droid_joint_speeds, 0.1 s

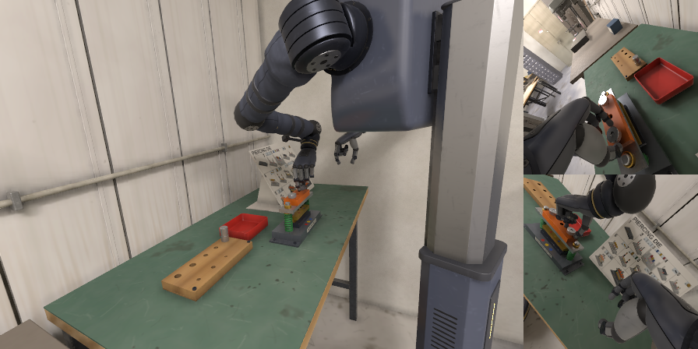R joints 23 94 -56 131 64 -26 8, 360 -301 1013, 0 0 -100, 77 64 0, 23, tips 15 20 124, 15 73 126, 7 44 74, -10 41 66, -21 39 59. L joints 69 -8 -101 77 -94 112 25, 371 -40 963, 1 0 -100, 42 -91 0, 20, tips 14 -23 124, 15 -71 125, 7 -44 65, -10 -42 58, -22 -41 53. Torso joints 846. Base. Camera -240 598 1206, 78 -59 -21, -62 -78 -8

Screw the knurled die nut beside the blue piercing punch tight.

[0.00, 0.00, 0.00, 0.00, -0.01, 0.00, 0.01, 0.76, 0.000, 0.000, 0.000, 0.000, 0.000, 0.000, 0.000, 0.000, 0.000, 0.000, 0.000, 0.000, 0.000, 0.000, 0.000, -0.21, 0.26, 0.47, -0.23, 0.44, -0.24, 1.29, 0.78, 0.000, 0.000, 0.000, 0.000, 0.000, 0.000, -0.005, 0.004, 0.017, 0.000, 0.000, 0.000, 0.005, 0.006, 0.018, 0.000, 0.000, 0.000, 0.00]
